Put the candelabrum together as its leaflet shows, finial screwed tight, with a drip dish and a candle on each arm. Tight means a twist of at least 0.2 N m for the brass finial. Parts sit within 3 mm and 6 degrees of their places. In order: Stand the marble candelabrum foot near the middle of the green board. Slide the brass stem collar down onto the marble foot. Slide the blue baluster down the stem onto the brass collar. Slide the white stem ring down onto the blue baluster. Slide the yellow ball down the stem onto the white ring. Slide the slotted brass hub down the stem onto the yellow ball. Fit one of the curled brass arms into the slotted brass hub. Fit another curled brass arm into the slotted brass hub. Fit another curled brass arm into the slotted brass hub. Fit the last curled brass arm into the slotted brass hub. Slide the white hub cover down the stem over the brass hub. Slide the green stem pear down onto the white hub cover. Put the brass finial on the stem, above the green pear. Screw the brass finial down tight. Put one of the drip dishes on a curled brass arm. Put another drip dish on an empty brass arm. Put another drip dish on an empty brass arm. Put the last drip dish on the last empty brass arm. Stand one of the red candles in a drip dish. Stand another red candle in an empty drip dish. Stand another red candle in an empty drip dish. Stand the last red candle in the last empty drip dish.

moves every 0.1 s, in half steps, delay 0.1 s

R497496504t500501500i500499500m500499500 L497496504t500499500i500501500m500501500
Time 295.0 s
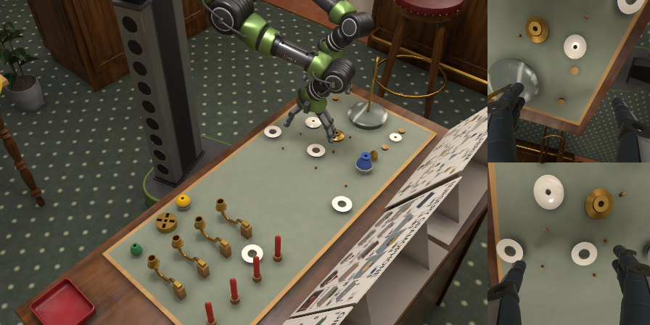C546 R538756530500600500589500455126t500425646i512574647m488574647e481670559 L555746574500600500411500545126t500575645i512426647m488426647e519661630

R500496502500502500500t500509500i500491500m500491500 L499496504498498500500t500491500i500509500m500509500
R504494499500506498500t500512500i500488500m500488500 L502494502498494500500t500488500i500512500m500512500
R511490492501514496500t500511500i500489500m500489500 L506492499496484501500t500489500i500511500m500511500
R518484486503524492500t500510499i500490499m500490499 L511488493492474501500t500489500i500511500m500511500
R521482483505534491500t500511500i500489500m500489500 L518484490490464503500t500489500i500511500m500511500
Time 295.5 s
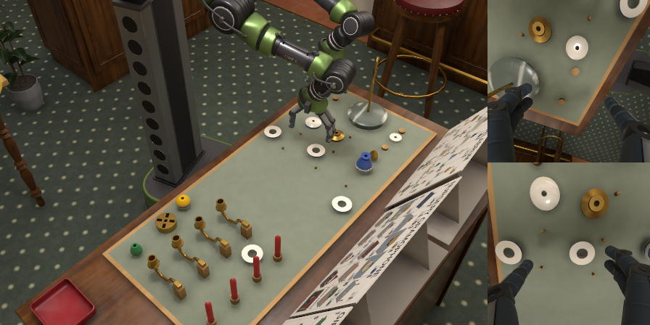C546 R540756529502600501586499449103t500439646i512559647m488559647e482668558 L556745574500600498408500539104t500561646i512440647m488440647e520661631

R521482483508542489500t500511500i500489500m500489500 L524482489488458502500t500489500i500511500m500511500
R521482481510546489500t500512500i500488500m500488500 L530480490486454502500t500489500i500511500m500511500
R523484481510548487500t500511500i500489500m500489500 L533480495486452502500t500489500i500511500m500511500
R523482479510548485500t500511500i500489500m500489500 L529480506484452502500t500489500i500511500m500511500
R523482477508548483500t500505500i500496500m500496500 L525478522482452499500t500496500i500503500m500503500
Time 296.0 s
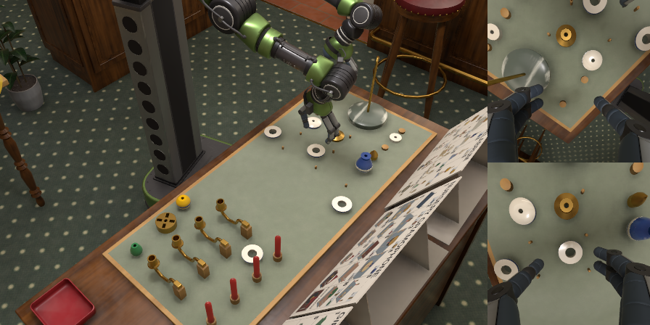C546 R545753524510599505566497425069t500457646i512542647m488542647e482665552 L563741571500599489400501508070t500544646i512457647m488457647e521665637

R518482476506546483500t500517497i500487498m500487498 L514478544480454497500t500484498i500513499m500513499
R511480477505546480500t500505499i500496499m500496499 L505474567481454493500t500496499i500503499m500503499
R494478483501546478500t500517497i500486498m500486498 L497470591481456491500t500482497i500514498m500514498
R475478492497546477500t500494501i500504501m500504501 L490466610481456489500t500505500i500497500m500497500
R451474501495546477500 L489462624481456489500t500506501
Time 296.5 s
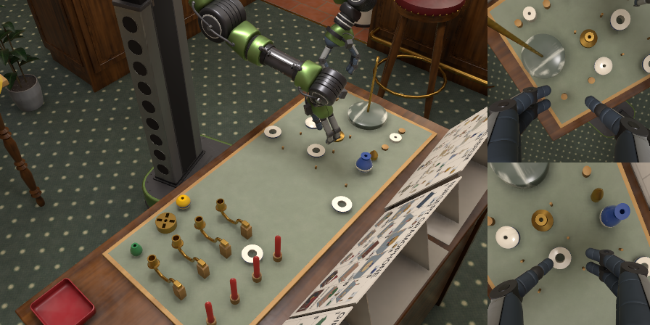C546 R547749520525597501537492407043t500471644i512531646m488531646e471675553 L565736584510597477403504476044t500530644i512468646m488468646e509684657

R430468510495544479500 L487458634483456490500
R413456514495546479500 L489454636485458490500
R400444518497546479500 L493450636487460492500
R399430516499546480500 L497446635489460492500
R401418512503546482500 L501442635489460492500
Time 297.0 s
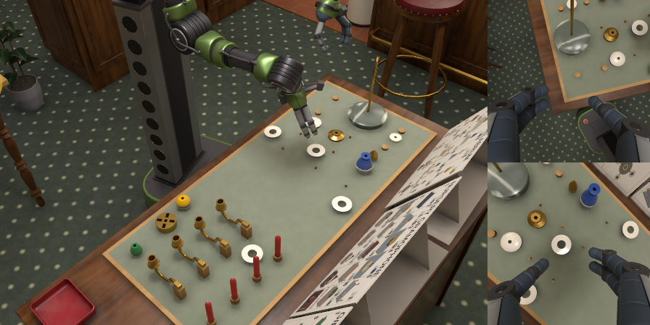C546 R531740521537592488503486401060t500461645i512538647m488538647e446692568 L564727611524593472415506447060t500539646i512462646m488462646e492694677

R407408503505546482500 L505440632489458492500
R410402493506548483500 L508438630491456493500
R411398485506548483500 L510438629491454495500
R412398479506548485500 L512438629491454495500
R411398473506548485500 L514438629491454493500
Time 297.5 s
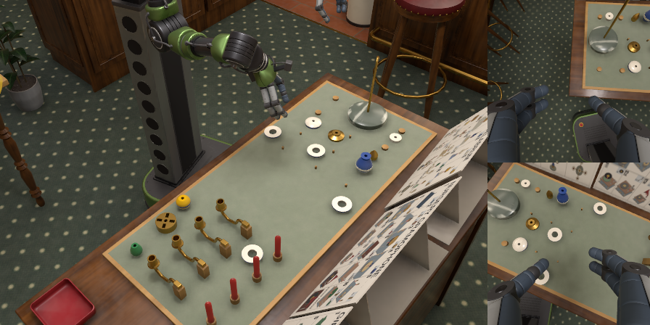C546 R513720520543588478469492405060t500461645i512538647m488538647e431696579 L566714637536590474436504424060t500539646i512462646m488462646e480697686

R407402469504548486500 L514438629493454493500
R406406466504548486500 L514440629493452493500
R406410466502548488500 L516442630493452493500
R412422467499546490500 L514446629493452491500
R421436473499544492500 L514450627495452491500
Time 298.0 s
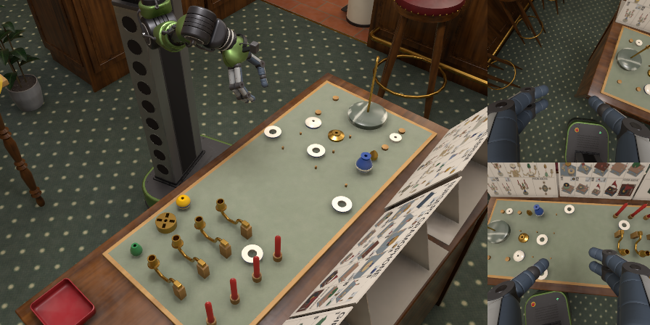C546 R494701513542584466439498421060t500461645i512538647m488538647e425697584 L570702664548586482464501407060t500539646i512462646m488462646e475697688

R436454479497536493500 L512458617497456492500
R452466483497530493500 L512464603497460492500
R467478487497522495500 L509474582499466492500
R479486493498514498500 L505480563499474492500
R488492496498508500500 L504486543501482494500
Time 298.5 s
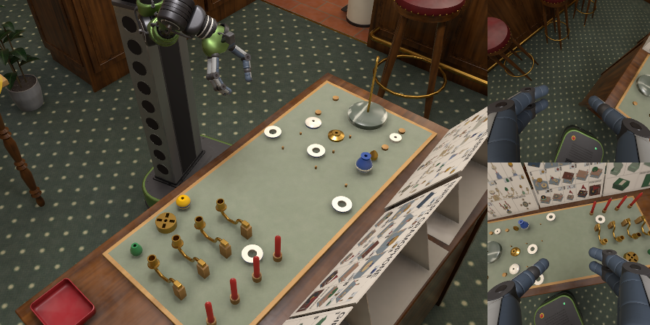C546 R484694509537582457424500435060t500461645i512538647m488538647e423697587 L572695684556583494490500400060t500539646i512462646m488462646e474697688

R492494499 L500490528501488496500
L500494516
hold
hold
hold
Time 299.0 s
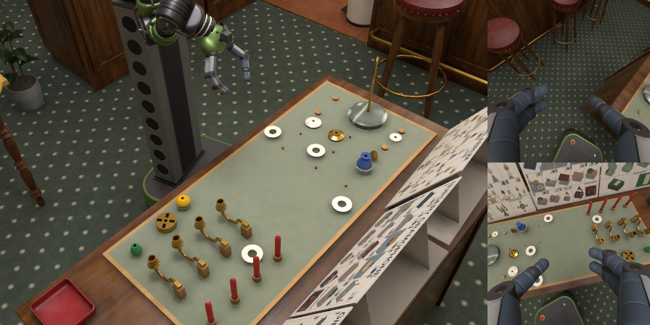C546 R484693509536582456423500436060t500461645i512538647m488538647e423697587 L573694688557582497495500400060t500539646i512462646m488462646e473697688

hold
hold
hold
L496498501
R496498501
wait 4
R498504502 L498506502
R498518502e500518500 L498518502e500518500
R498534502e500536500 L498534502e502536500
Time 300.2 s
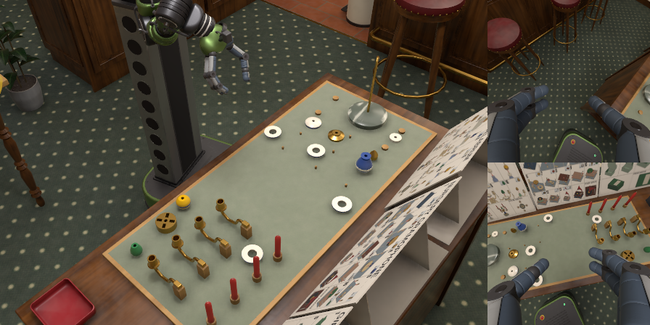C546 R483694509536582456423500436060t500461645i512538647m488538647e422698588 L572694688557582497495500400060t500539646i512462646m488462646e473698688

R498544502e500548498 L498542502e504548501
R500538500e501544496 L498538502e504544501
R500524500
L498510502
hold
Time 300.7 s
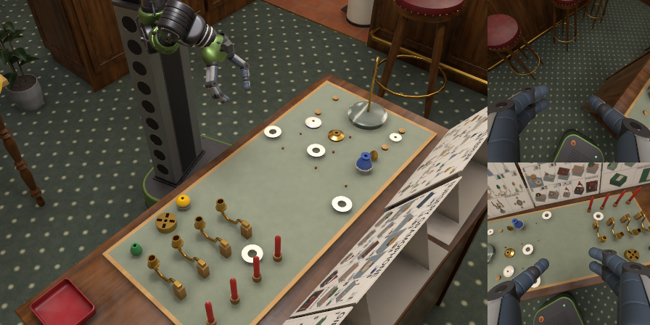C546 R484701509536582456423500436060t500461645i512538647m488538647e423705587 L573701688557582497495500400060t500539646i512462646m488462646e473705688

hold
hold
B502494496
B506483488
B511470479
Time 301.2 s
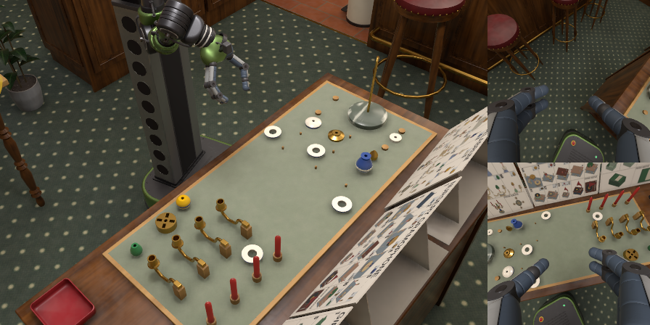C546 R481700507536582455422499437060t500461645i512538647m488538647e421705584 L573702684557582496494499400060t500539646i512462646m488462646e473705684

L496496485 B514459472
B517450466
B519443461
B520439458
B519439458
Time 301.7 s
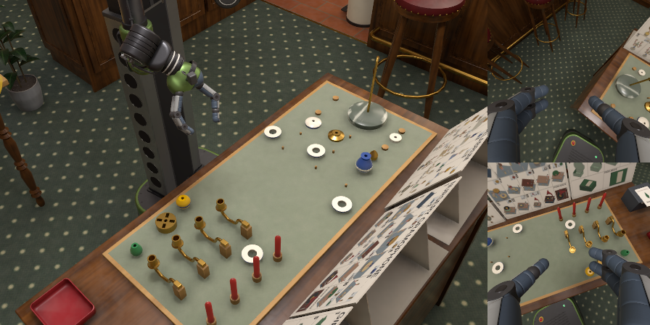C546 R458701471529582451415500448060t500461645i512538647m488538647e408705558 L571701635556582489481500402060t500539646i512462646m488462646e472705650

B519441459
B518445461
B516451466
B513461473
B509472480
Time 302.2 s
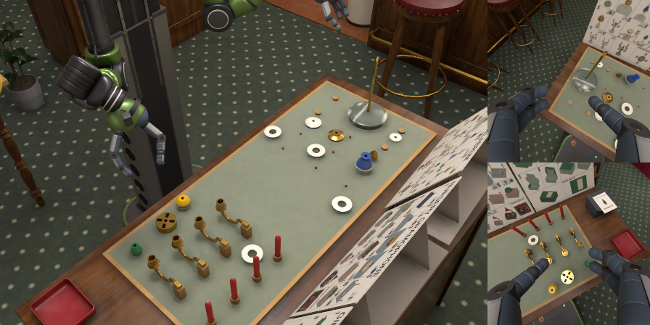C546 R428702440523582448409500460060t500461645i512538647m488538647e391705533 L562701588555582482468501405060t500539646i512462646m488462646e467705616

R503494510 B505484488
hold
hold
hold
hold
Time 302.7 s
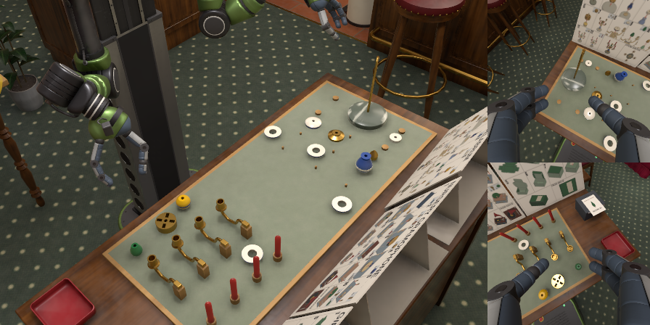C546 R424701438522582447408499462060t500461645i512538647m488538647e388705530 L561701583554582480466500406060t500539646i512462646m488462646e466705611

hold
hold
hold
hold
hold
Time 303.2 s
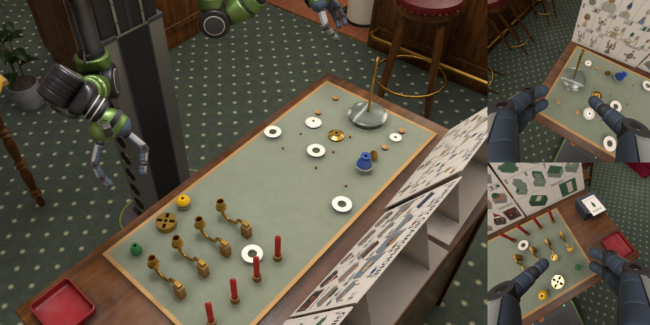C546 R423701436522582447408500462060t500461645i512538647m488538647e388705530 L561701581554582481466500406060t500539646i512462646m488462646e466705611

hold
hold
hold
hold
hold
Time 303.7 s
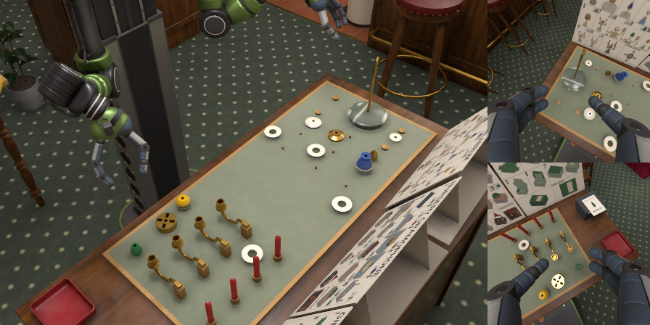C546 R423701437522582447408500462060t500461645i512538647m488538647e388705530 L561701582554582481466500406060t500539646i512462646m488462646e466705611

hold
hold
hold
hold
L502500500498500498500
L507500497497502493500t500496500i500504500m500504500
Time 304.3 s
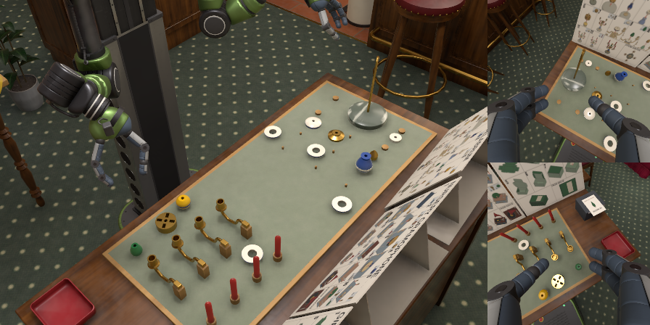C546 R423701437522582447408500462060t500461645i512538647m488538647e388705530 L561701582554582481466500406060t500539646i512462646m488462646e466705611

L515502492494504485500t500488500i500512500m500512500
L524504485493506479500t500488500
L535508479488506470500t500488500i500512500m500512500
L544508474485508466500t500496499i500503500m500503500
L548510473483510461500t500485495i500511497m500511497
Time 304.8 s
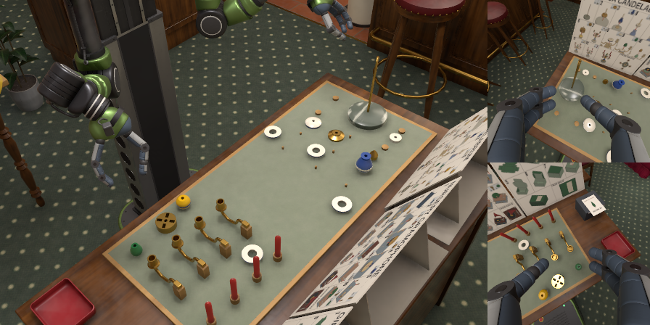C546 R423701437522582447408500462060t500461645i512538647m488538647e388705530 L567702578565571473463499407033t500525646i512475646m488475646e462705611

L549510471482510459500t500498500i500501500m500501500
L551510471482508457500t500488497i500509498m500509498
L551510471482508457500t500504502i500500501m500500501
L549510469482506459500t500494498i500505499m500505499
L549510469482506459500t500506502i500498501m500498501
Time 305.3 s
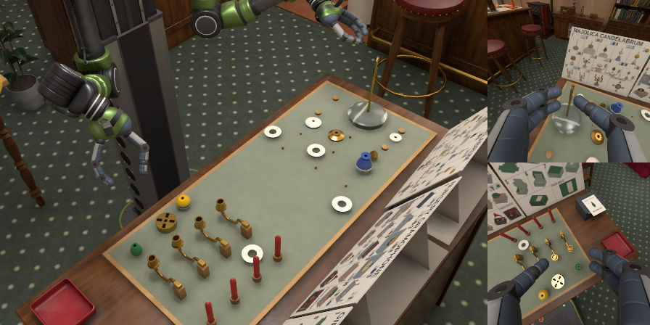C546 R423701437522582447408500462060t500461645i512538647m488538647e388705530 L578704571580546461457500410019t500517644i512481645m488481645e459705611

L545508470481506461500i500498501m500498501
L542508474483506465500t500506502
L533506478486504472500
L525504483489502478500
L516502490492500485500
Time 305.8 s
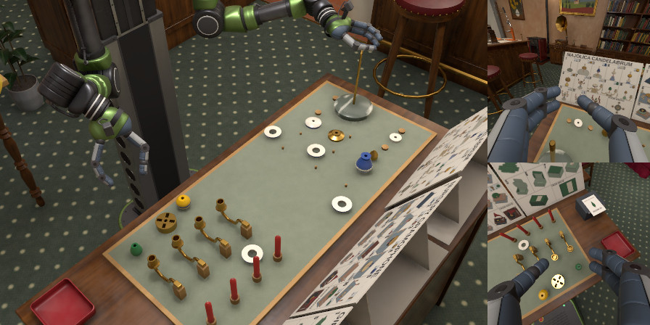C546 R423701437522582447408500462060t500461645i512538647m488538647e388705530 L587705565586522454453500412025t500522645i512480646m488480646e461705611

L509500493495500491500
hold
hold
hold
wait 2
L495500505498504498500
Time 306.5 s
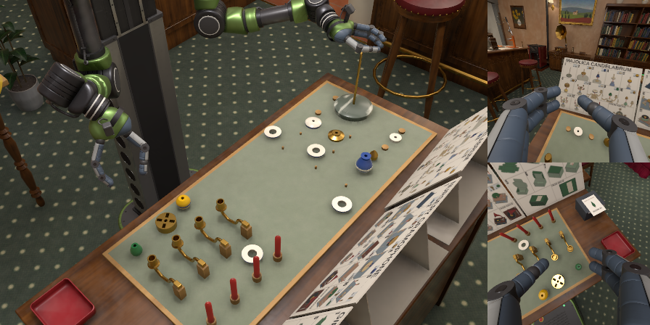C546 R423701437522582447408500462060t500461645i512538647m488538647e388705530 L588705564587518454453500412025t500522645i512480646m488480646e462705611

L490500513499508496500
L482500524497514493500
L473502535495520491500
L466502544492528487500
L461502547490530486500
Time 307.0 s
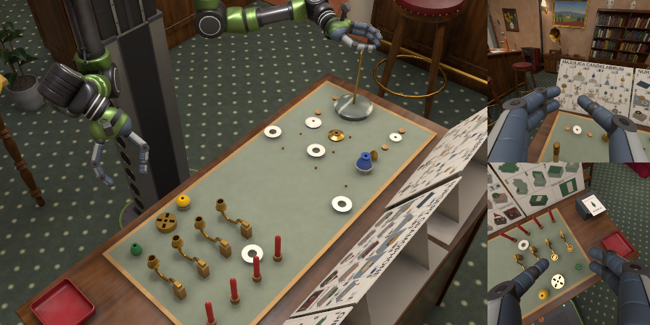C546 R423701437522582447408500462060t500461645i512538647m488538647e388705530 L584706568582513445444500417025t500522645i512480646m488480646e462705611

L466500544490528486500
L473500535491522491500
L481500523495516493500
L488498516497510495500
hold
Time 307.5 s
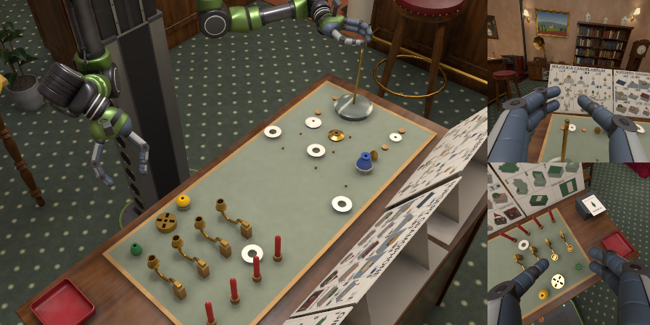C546 R424701437522582447408500462060t500461645i512538647m488538647e388705530 L579706575574504432432500426025t500522645i512480646m488480646e465705611

L495498505
hold
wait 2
L498506502
L498516502
L496534501
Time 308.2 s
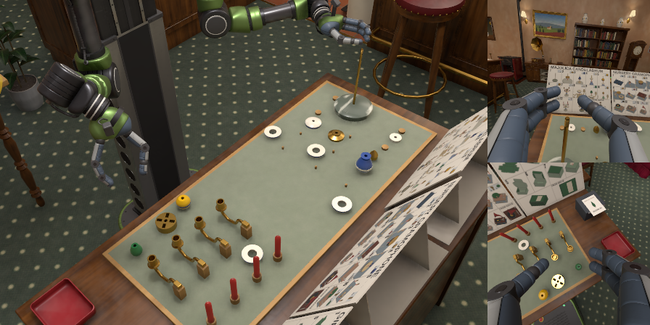C546 R423701437522582447408500462060t500461645i512538647m488538647e388705530 L578706575573503432432500427025t500522645i512480646m488480646e465705611

L496548501
L498558502
L498560502
L498554502
L498544502t500496500i500503500m500503500
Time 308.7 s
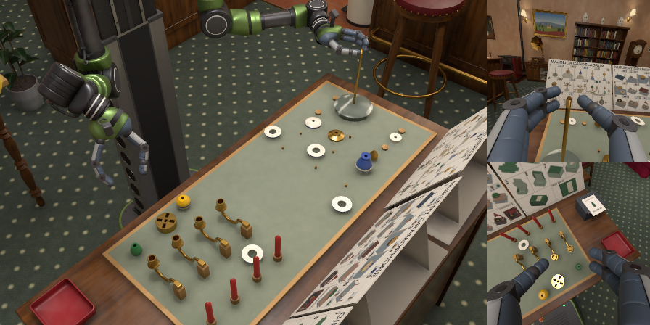C546 R423701437522582447408500462060t500461645i512538647m488538647e388705530 L578717575573503432432500427025t500522645i512480646m488480646e465705611

L498530502t500495500i500504500m500504500
L498520502t500495500i500504500m500504500
Lt500495500i500504500m500504500
Lt500495500i500504500m500504500
Lt500495500i500504500m500504500
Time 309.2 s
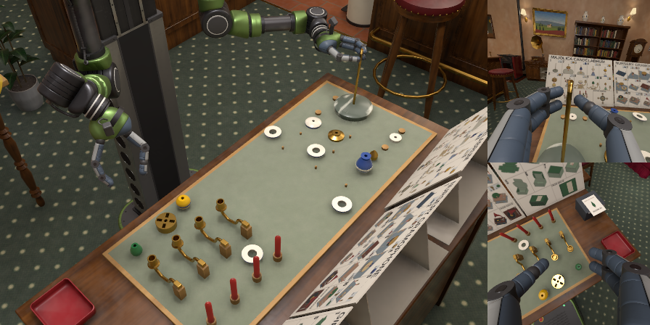C546 R423701437522582447408500462060t500461645i512538647m488538647e388705530 L578722575573503432432500427013t500515645i512485646m488485646e466705611

Lt500495500i500504500m500504500
Lt500495500i500504500m500504500
Lt500500499i500504500m500504500
Lt500501499i500504500m500504500
L500500502t500493497i500504498m500504498
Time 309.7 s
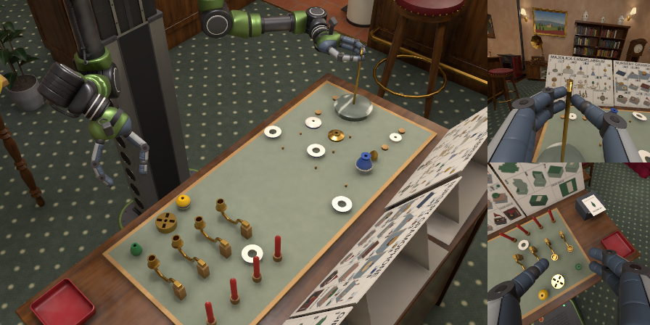C546 R423701437522582447408500462060t500461645i512538647m488538647e388705530 L578722575573503432432500427006t500512645i512489647m488489647e466705611

Lt500479491i500512494m500512494
Lt500469482i500520489m500520489
L498496502t500468479i500524487m500523487
L500492502t500470480m500524487
L500484502t500471481
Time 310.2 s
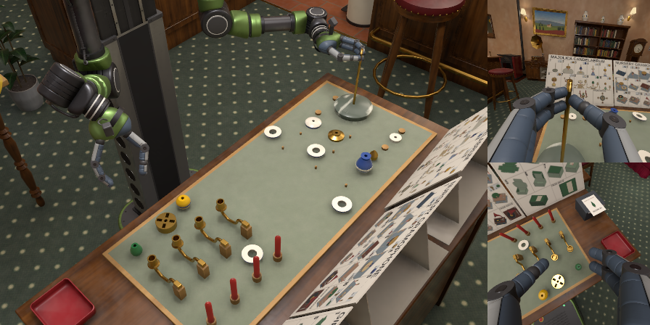C546 R423701437522582447408500462060t500461645i512538647m488538647e388705530 L578722575573504432432500427000t500508644i512490646m488491646e466705611

L498470498
L493456489498504498500
L486446472498506498500
L474448452498512498500
L467456431498516498500
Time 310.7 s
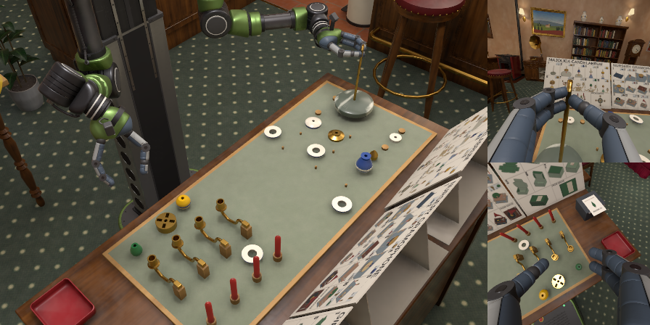C546 R424701437522582447408499462060t500461645i512538647m488538647e388705530 L577715571571503430430500429000t500508644i512490646m488490646e464705611

L461466416498520498500
L458476409498520500500
L457484407500520500500
L456488409500522500500
L456490409498522498500t500472482i500525486m500525486
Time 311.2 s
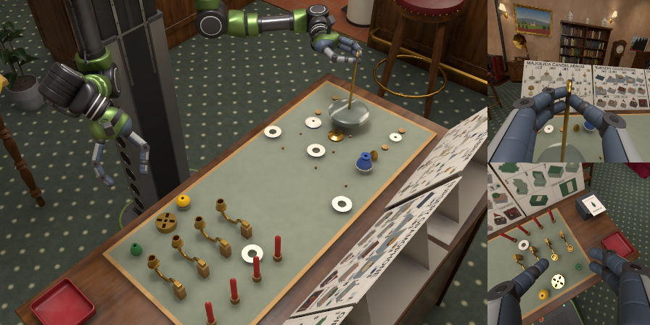C546 R424701437522582447408499462060t500461645i512538647m488538647e388705530 L569711553561503421421500439000t500508644i512490646m488490646e462705611

L456490409498522498500
L454492409498522498500
L454494409500522500500
L454494409500522500500
L456494409500522500500
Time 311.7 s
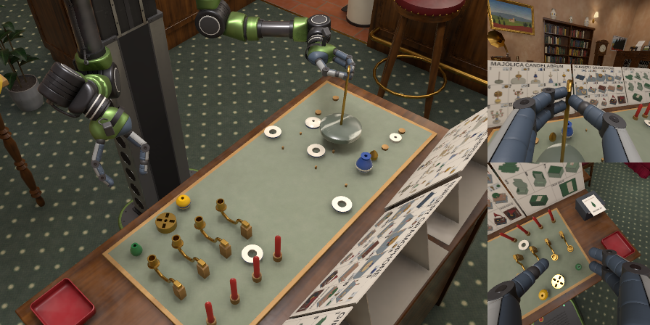C546 R424701437522582447408499462060t500461645i512538647m488538647e388705530 L560711534548503412412500452000t500508644i512490646m488490646e464705611

L454494409498522498500
L454494409498520500500
L452494408500520500500
L454494409500520500500t500473483
L452494408500520500500
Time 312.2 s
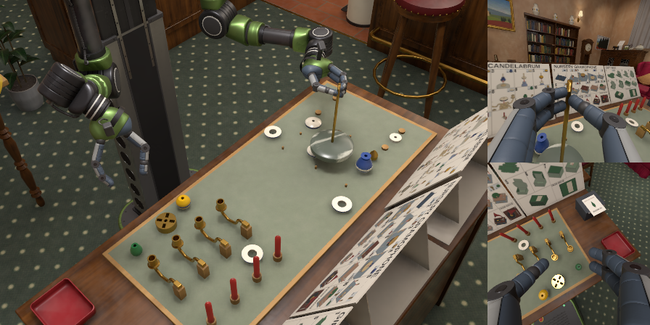C546 R424701437522582447408500462060t500461645i512538647m488538647e388705530 L551710514535503406406500465000t500508644i512490646m488490646e469705609

L454496411500520500500
L452494410500520498500
L452496410500520500500
L452496408500520500500
L452498410500520500500
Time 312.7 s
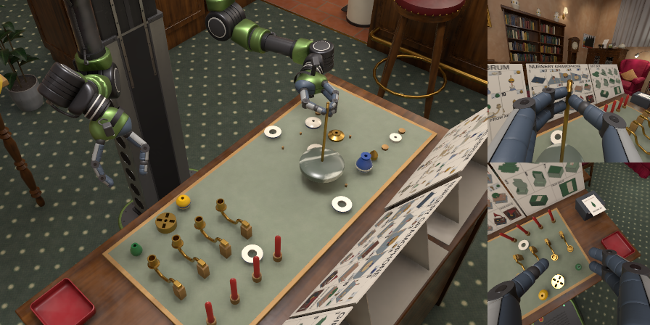C546 R424701437522582447408500462060t500461645i512538647m488538647e388705530 L541711495522503403402500478000t500508644i512490646m488490646e476704604

L452500410500520500500
L452502410500518500500
L452506412500518500500
L454512415500516500500
L458520425500516498500
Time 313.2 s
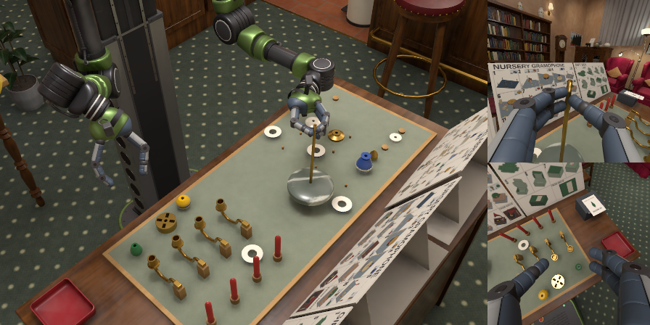C546 R423701437522582447408500462060t500461645i512538647m488538647e388705530 L531713476509503400400500491000t500508644i512490646m488490646e482701594

L464530440500512498500
L475536460500508500500
L485538480
L495530493t500473484i500526485m500525485
L498520502
